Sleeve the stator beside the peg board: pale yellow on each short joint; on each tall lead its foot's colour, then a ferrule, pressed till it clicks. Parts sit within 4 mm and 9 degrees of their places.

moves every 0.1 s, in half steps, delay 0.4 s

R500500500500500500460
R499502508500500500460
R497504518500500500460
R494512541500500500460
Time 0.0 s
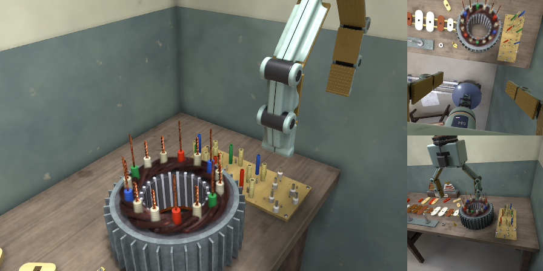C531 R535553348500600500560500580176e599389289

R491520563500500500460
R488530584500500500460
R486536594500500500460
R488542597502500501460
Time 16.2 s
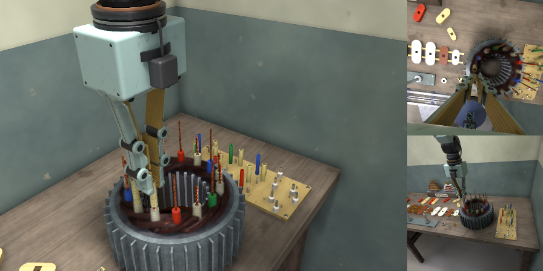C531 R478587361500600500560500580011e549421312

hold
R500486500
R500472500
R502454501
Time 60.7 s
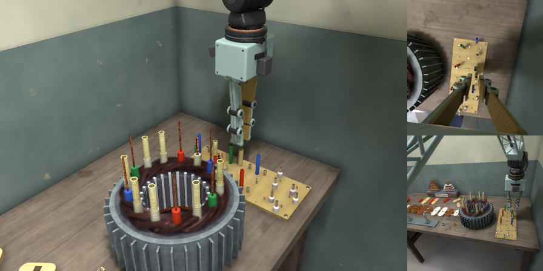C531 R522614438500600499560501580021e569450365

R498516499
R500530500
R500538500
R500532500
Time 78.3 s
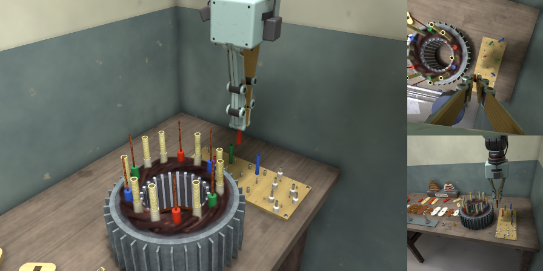C531 R518583408499600501550499586009e573421337

R448458411498488499500
R444470405496488498500
R443486404496488498500
R442500406497490501500
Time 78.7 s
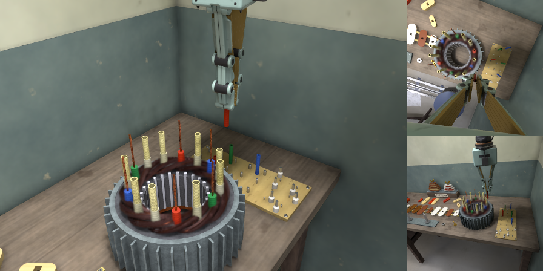C531 R511567396499600501543499590009e574411323

R448518413497492501500
R457532428496494500500
R473536452496496500500
R486530477
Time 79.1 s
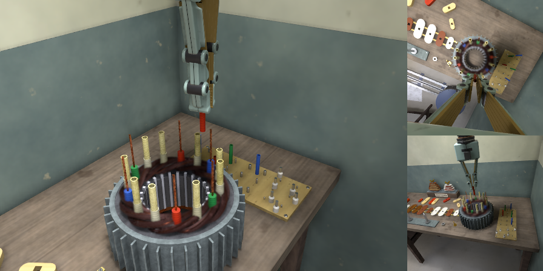C531 R498559375501600501533499594009e571407310

R494518493
hold
hold
hold
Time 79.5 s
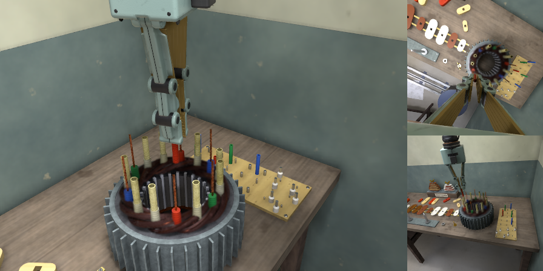C531 R489564360501600501529499596009e565408304

R500506500
R501510498
R501518498
R500524500
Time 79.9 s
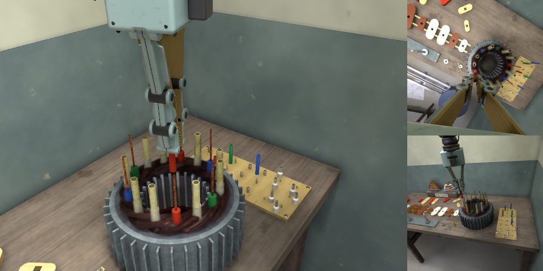C531 R488566359501600500529500596009e564409305

R500542500
R500560500
R500570500
R499564502
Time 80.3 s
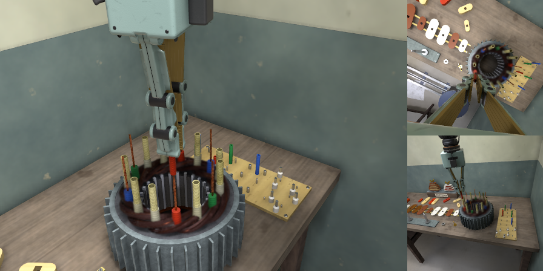C531 R488568359500600500529500596009e563409306

R500548500
R501528498501500503510
R500512500
hold
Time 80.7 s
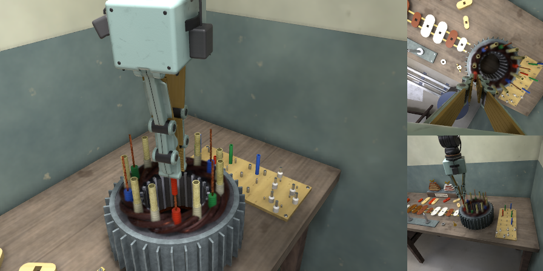C531 R488577359501600500529500596009e558414309

hold
hold
hold
hold
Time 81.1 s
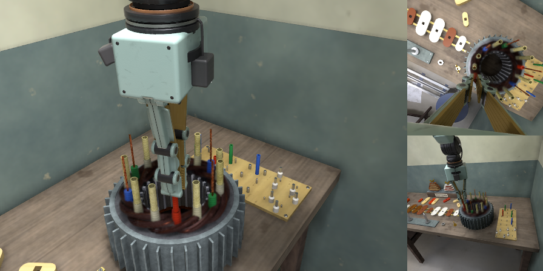C531 R488586359500600500529500596013e555417311

R500488500
R500472500
R502448501
R502434505
R506430526501502498500
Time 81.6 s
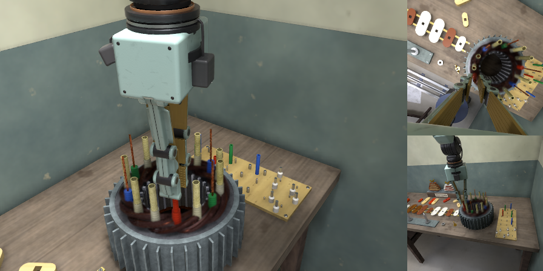C531 R488586359500600500529500596019e555417312

R511440550499504497500
R519460578498506499500
R525476595
R526494604500506500500
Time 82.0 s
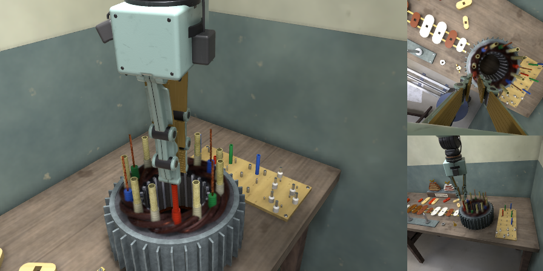C531 R488579359499600500529500596019e560412308

R524510608501506498500
R526524604503506499500
R525534601503506499500
R526542598503506499500
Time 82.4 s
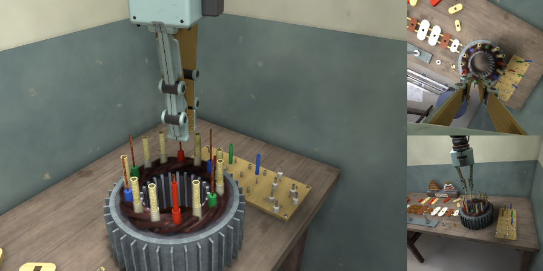C531 R492567373500600500532501595019e565411314

R524552597504506500500
R521562589504508500500
R520568582504508502500
R518580575504506502500
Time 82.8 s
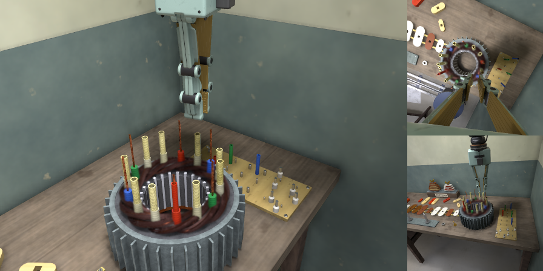C531 R498570395500600498536501593019e565419327

R519586564504504500500
R512594553504506500500
R509598541
R507596529506504502500
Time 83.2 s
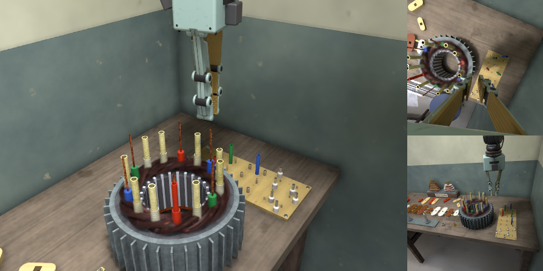C531 R502582414500600498541502591019e564430342

R504588517
R501564507
R499540502
R501518498
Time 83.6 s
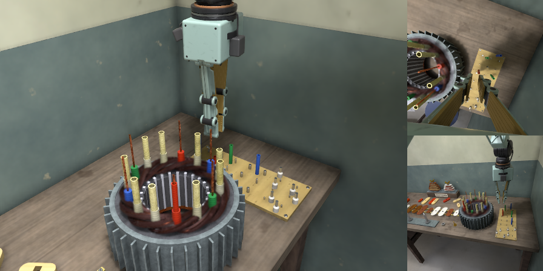C531 R505601426501600498544502590019e561443354

hold
hold
R500498500
R500502500
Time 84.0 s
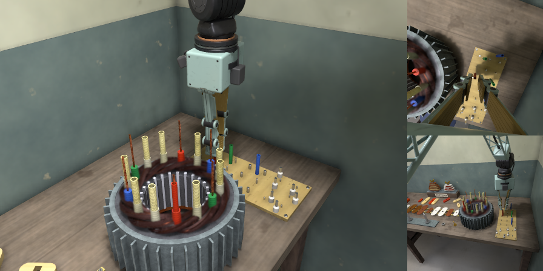C531 R506615428500600499545501589019e559451359

R500512500
R500522500
R500528500
R500524500
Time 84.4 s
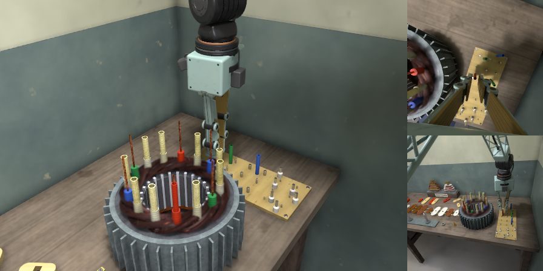C531 R506616428500600500545500589019e559451359

R500516500
hold
hold
R500500500500500500489
